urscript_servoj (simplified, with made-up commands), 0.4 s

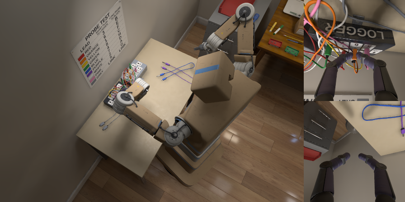R joints 143 34 -146 145 -65 -24 123, 383 -373 157, 53 -27 -80, 45 89 0, 21, tips 0 -19 146, 0 18 146. L joints 104 17 -123 102 -71 -40 115, 532 253 72, 68 25 -69, -43 90 -9, 5, tips 0 12 145, 0 -10 146. Torso joints 451. Base. Camera -131 543 1389, 32 -28 -90, -69 -73 -2
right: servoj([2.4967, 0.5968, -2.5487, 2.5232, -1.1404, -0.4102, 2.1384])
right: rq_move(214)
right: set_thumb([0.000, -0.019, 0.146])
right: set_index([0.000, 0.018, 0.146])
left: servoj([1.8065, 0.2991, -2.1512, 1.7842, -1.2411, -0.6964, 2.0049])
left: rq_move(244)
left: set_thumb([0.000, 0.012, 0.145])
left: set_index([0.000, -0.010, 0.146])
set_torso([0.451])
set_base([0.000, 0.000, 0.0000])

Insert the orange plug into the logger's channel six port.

right: servoj([2.4955, 0.5962, -2.5473, 2.5173, -1.1392, -0.4067, 2.1335])
right: set_thumb([0.000, -0.020, 0.146])
right: set_index([0.000, 0.019, 0.146])
left: servoj([1.7749, 0.2978, -2.1623, 1.7605, -1.2111, -0.7149, 1.9843])
left: rq_move(255)
left: set_thumb([0.000, -0.012, 0.133])
left: set_index([0.000, 0.024, 0.124])
